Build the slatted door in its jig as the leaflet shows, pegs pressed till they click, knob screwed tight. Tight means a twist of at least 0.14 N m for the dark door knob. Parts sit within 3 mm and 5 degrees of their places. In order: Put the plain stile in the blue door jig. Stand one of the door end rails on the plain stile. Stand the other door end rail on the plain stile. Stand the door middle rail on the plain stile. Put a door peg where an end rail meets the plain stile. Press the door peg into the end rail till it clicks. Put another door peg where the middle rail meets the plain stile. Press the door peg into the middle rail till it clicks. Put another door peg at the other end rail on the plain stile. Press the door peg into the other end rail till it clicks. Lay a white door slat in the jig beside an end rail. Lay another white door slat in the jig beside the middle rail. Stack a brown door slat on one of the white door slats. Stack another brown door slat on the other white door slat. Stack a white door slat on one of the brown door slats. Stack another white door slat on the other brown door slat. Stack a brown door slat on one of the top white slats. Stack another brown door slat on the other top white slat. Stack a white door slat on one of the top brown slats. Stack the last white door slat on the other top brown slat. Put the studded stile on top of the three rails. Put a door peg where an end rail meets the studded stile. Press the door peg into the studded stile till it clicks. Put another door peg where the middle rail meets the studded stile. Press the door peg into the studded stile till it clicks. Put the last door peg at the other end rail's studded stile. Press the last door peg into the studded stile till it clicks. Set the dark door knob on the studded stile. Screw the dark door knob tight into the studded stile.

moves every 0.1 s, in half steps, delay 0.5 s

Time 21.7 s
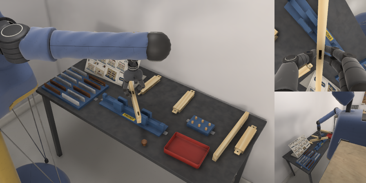C539 R494798604500600500405500470016t500481676i515519678m485519678e517660511

R496516492500476498500
R496520496500490500500
R498514498
hold
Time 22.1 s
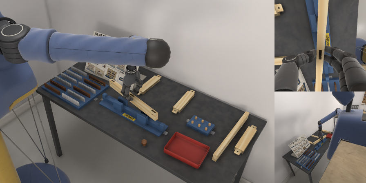C539 R493799599502600503431503428016t500481676i515519678m485519678e516662504

hold
hold
R498506500498502502500
R498516502496502504500
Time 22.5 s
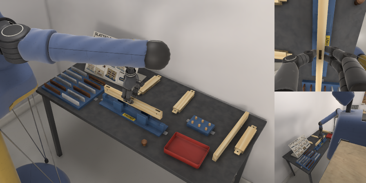C539 R493803598502600503440503420016t500481676i515519678m485519678e516663504

R498522502
R498518500
R498518498
R498518498
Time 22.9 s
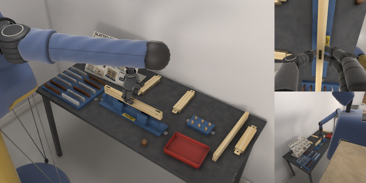C539 R493804597501600503440503420016t500481676i515519678m485519678e516664504

R498520500
R496520500
R496520500e500508512
R498518500
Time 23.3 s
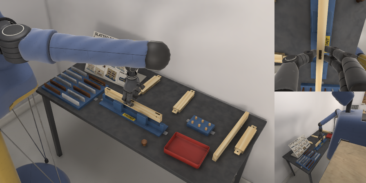C539 R493809598500600501439501421016t500481676i515519678m485519678e516666507

hold
R496500500
hold
hold
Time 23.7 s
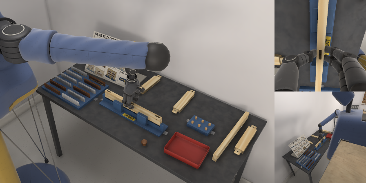C539 R493814597500600501439501421016t500481676i515519678m485519678e516668509

R498500500t500518493i500484494m500484494
Rt500506498i500494498m500494498
Rt500499500i500501500m500501500
Rt500498500i500502500m500502500
Rt500497500i500503500m500503500
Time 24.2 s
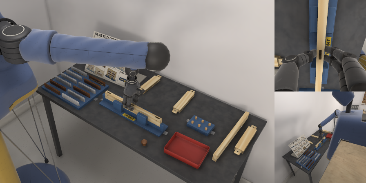C539 R493815598500600501439501421016t500481676i515519678m485519678e516669510

Rt500496500i500504500m500504500
Rt500494500i500506500m500506500
Rt500496500
Ri500503500m500503500
hold
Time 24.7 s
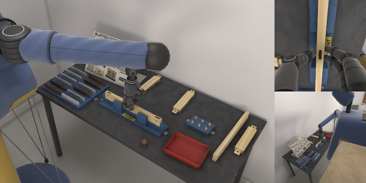C539 R493816598500600501439501421020t500478676i515521678m485521678e516669510

R496492500
R496472500
R498448502t500495501i500504500m500504500
R504436508500496500500t500487501i500512500m500512500
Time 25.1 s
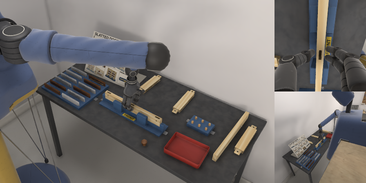C539 R493816598500600501439501421031t500473676i515526678m485526678e516669510

R510438522498486500500t500485500i500514499m500514499
R526460556498470500500i500511500e506478552
R542480590498454500500m500506500e508478588
R554500612498442500500e506486612
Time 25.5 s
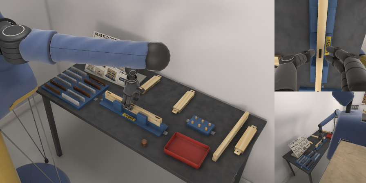C539 R493811598500600502439501421033t500472676i515527678m485527679e516667507

R558508618498436498500i500501500e502494616
R558506620500436498500e496496620
R558504618500436498500e490498622
R558508616500436498500e484504624
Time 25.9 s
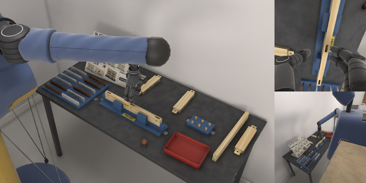C539 R498802608499600501456500410061t500457676i515540678m485541678e517661516

R558510616502436498500e478502624
R556514618502436498500e472508626
R554514620502436498500
R548514620502436498500
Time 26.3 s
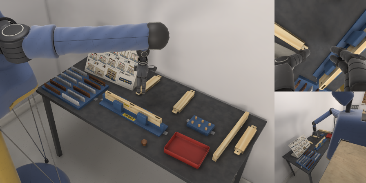C539 R509804630498600499495499400062t500457676i515541678m485542678e517660535

R542512616502438496500e458556610
R530524594502448496500e462574590
R520540562502462496500
R510540532502480496500
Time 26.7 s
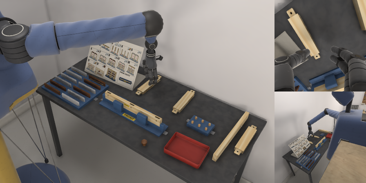C539 R521808655498600499540500409062t500457676i515541678m485542678e512660561

R502532508
R498518498502500498500
R498506496
hold
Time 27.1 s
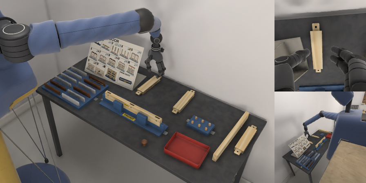C539 R530812677498600499573500432062t500457676i515541678m485542678e504668584

hold
hold
hold
hold
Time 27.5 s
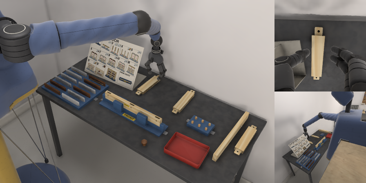C539 R531819680499600500577500437062t500457676i515541678m485542678e501674590

R496498498
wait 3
R484504488
R468512476
R454522464
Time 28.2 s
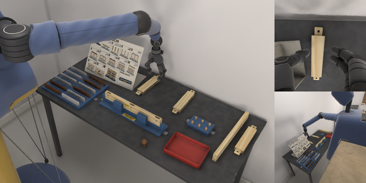C539 R531819680500600500577500436062t500457676i515541678m485542678e501674590

R450528462
R462536470
R478540486
R492536496
R496528498t500504500i500496500m500495500
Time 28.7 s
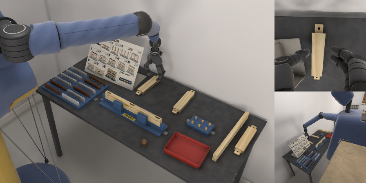C539 R527821677500600500577500436062t500457676i515541678m485542678e503674586

Rt500505500i500495500
Ri500495500m500495500
Rt500505500i500494500m500494500
Rt500505500i500494500m500494500
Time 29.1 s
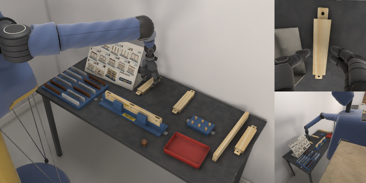C539 R520829672500600500577500436062t500457676i515541678m485542678e503679584

R498498500t500505500i500494500m500494500
Rt500500501i500499500m500499500
Rt500509498i500493498m500492498
Rt500519494i500485496m500485496
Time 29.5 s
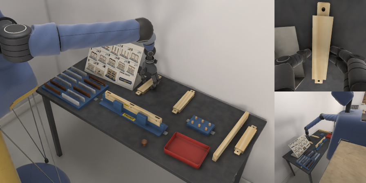C539 R520832671500600500577500436053t500461676i515537678m485537678e503680584

Rt500528490i500479493m500479493
Rt500526491i500481494
Rt500526491i500479494m500479494
hold
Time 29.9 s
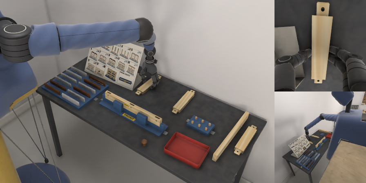C539 R520832671500600500577500436047t500464677i515533678m485533679e503680584

hold
hold
hold
R498494500
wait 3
R498472500
R498446498502502500500
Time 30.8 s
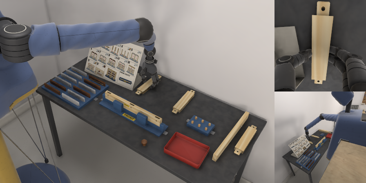C539 R520832671500600500577500436042t500467676i515531678m485531678e503680584

R502432486504514498500
R506436468508530494500
R510444448516550492500
R512452434522566492500
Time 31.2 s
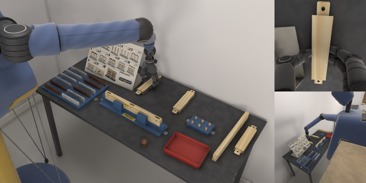C539 R520832671500600500577500436042t500466676i515531678m485531678e503680584

R512462426526574494500
R508464432528576496500e526510368
R504468436532576498500e518514370
R502470442534574502500e512514372
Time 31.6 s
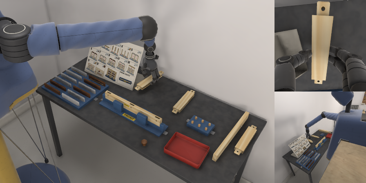C539 R522819668503600504567501426042t500466676i515531678m485531678e508673575

R498472444536572504500
R494472450538572506500
R488472454540570510500
R484472462542568512500
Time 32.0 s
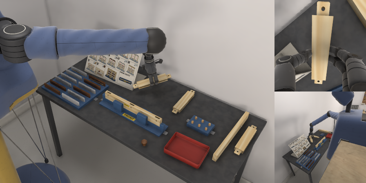C539 R525811652515597520514518403042t500467676i515531678m485531678e516673540

R478472468544568514500e488518410
R472474474544566518500e486518422
R468472482546564520500e486520428
R464474486548562522500e486520436
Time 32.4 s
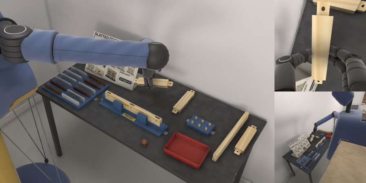C539 R525806643525591533469539413042t500467676i515531678m485531678e517676521

R460472490550560524500
R458472492550558526500
R454474496552556528500
R454474500552554530500
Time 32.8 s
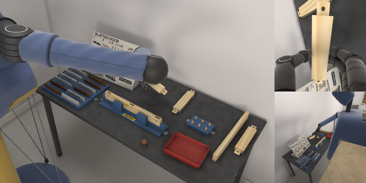C539 R520800637535581546426555460042t500467676i515531678m485531678e514680499

R452476498552552534500
R454478500554550536500e490522478
R454480498554548538500
R456480498554546540500
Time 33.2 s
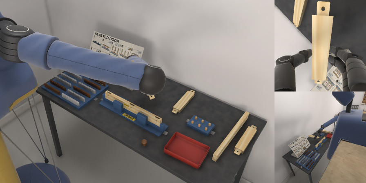C539 R512794636543571556411543514042t500467676i515531678m485531678e511685489

R458482494554544542500
R458482494554542542500
R460484490552542544500
R460484490552540544500e492534500
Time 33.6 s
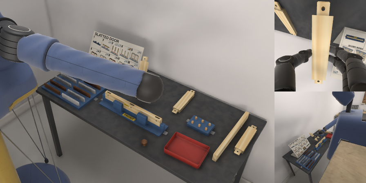C539 R503790636548561563418506557042t500467676i515531678m485531678e509690485

R462484490554538546500
R460484490556538546500
R460484486554536546500
R458484486556534546500
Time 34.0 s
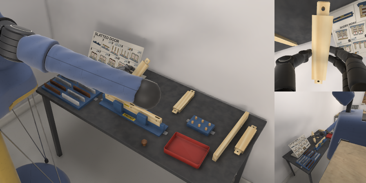C539 R495786634552553568446459573042t500466676i515531678m485531678e507697483

R456484488558534548500e484556512
R454486486558532548500e484558516
R452482486558530548500e480560514
R450482486558528546500e478564512
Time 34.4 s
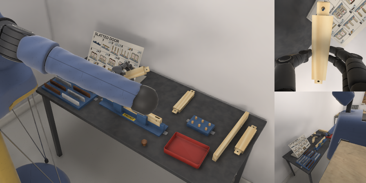C539 R488783631554545571487421560042t500466676i515531678m485531678e505706483

R448480486560526546500e474566512
R448482488560522546500e472564510
R452484490554518540500e474556508
R458486492544514532500e474550500
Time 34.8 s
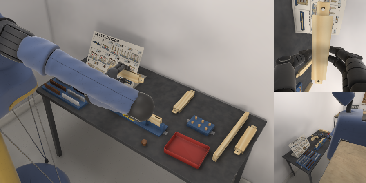C539 R481780629556537574525407527042t500466676i515531678m485531678e502714485

R462486494540512530500e464552484
R458486492546510534500e452560468
R454486490552510538500e444564460
R450488490556508540500e440562462
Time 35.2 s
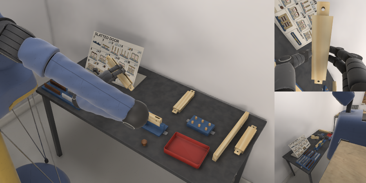C539 R470776625558524578560423479042t500466676i515531678m485531678e496730488

R450490492556506542500e440558468
R456498494552504538500e444552472
R466508498542502530500e450544474
R478510502528500520500e462528478
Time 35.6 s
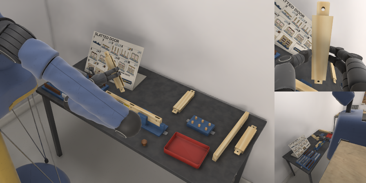C539 R464774624559516579572447456042t500466676i515531678m485531678e489739485

R490506502514500508500
hold
hold
hold
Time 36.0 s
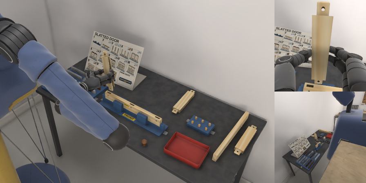C539 R454773622560503580580493440042t500466676i515531678m485531678e474754478

hold
hold
R496498500
hold
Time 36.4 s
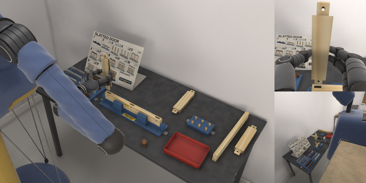C539 R453774622560500580580500440042t500466676i515531678m485531678e471757476

hold
hold
R500510502e490502488
R502520506e480508480
R500516504e484506484
R498504502
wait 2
R498506500500498502500e500494488
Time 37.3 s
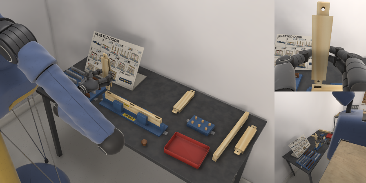C539 R453775623560500580580500440042t500466676i515531678m485531678e471757476

R500512502e496494482
R500514502500496500500e494492480
R500510502e496492480
R498506500e498494486
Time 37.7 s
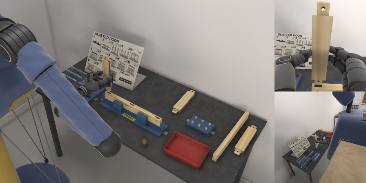C539 R454777624560500580580500440042t500466676i515531678m485531678e468759474

hold
hold
R496504500500498500500e500496490
R496510500500498498500e492500484
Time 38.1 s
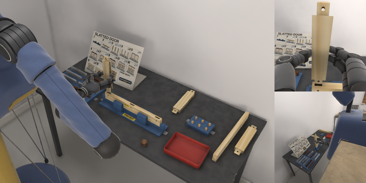C539 R454780624559500581581500441042t500466676i515531678m485531678e466758471

R496514498e486504482
R498516498e482504482
R496522500e476508478
R496526500e470512476
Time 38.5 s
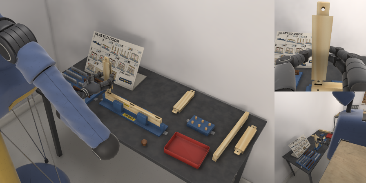C539 R454781624558500581581500442042t500466676i515531678m485531678e466759470

R496526500e478510482
R498522498
R498512500
hold
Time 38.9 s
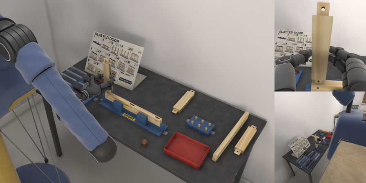C539 R454785624558500582582500442042t500466676i515531678m485531678e461761467

hold
Rt500520493i500485496m500485496
Rt500507498i500495499m500495499
Rt500499500i500501500m500501500
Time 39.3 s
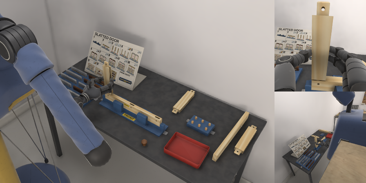C539 R454790624558500582582500442042t500466676i515531678m485531678e458763465

Rt500498500i500502500m500502500
Rt500497500i500503500m500503500
Rt500496500i500503500m500503500
Rt500492500i500508500m500508500
Rt500494500
Ri500505500m500505500
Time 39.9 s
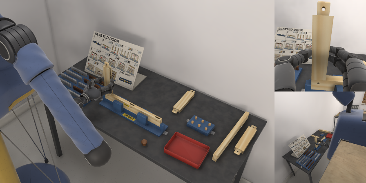C539 R454790624558500582582500442045t500465676i515533678m485533678e457763465

hold
R496498496
R482498480t500500501
R470498460
